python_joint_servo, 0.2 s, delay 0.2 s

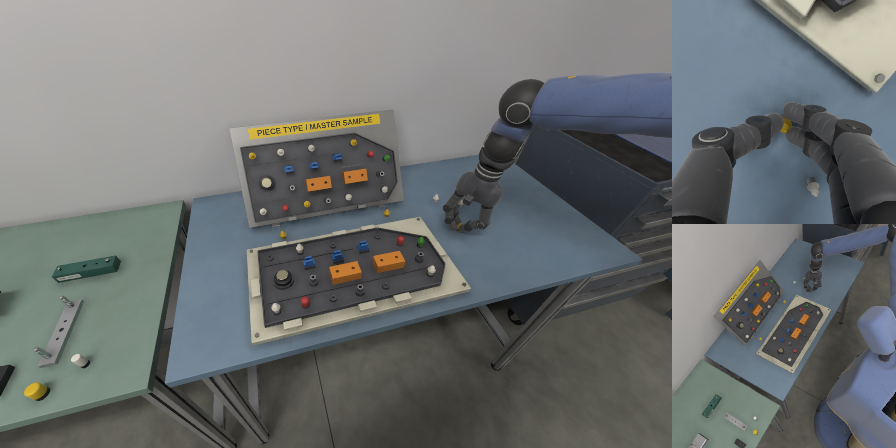R joints 111 55 -120 107 -69 7 98, 743 -383 14, 6 6 -100, 73 68 9, 0, tips 0 -12 176, 15 8 177, -15 13 178. Torso joints 638. Head -2 43. Camera 139 -9 593, 73 -2 -68, -3 -100 0
arm.servo_j([1.930, 0.953, -2.092, 1.865, -1.212, 0.120, 1.709])
arm.gripper.move(0.000)
arm.move_thumb(0.000, -0.012, 0.176)
arm.move_index(0.015, 0.008, 0.177)
arm.move_middle(-0.015, 0.013, 0.178)
torso.move(0.638)
head.move(-0.026, 0.750)

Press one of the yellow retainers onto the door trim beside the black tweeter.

arm.servo_j([1.963, 0.951, -2.103, 1.870, -1.221, 0.140, 1.714])
arm.move_thumb(0.000, -0.009, 0.175)
arm.move_index(0.015, 0.007, 0.176)
arm.move_middle(-0.015, 0.009, 0.177)
torso.move(0.639)
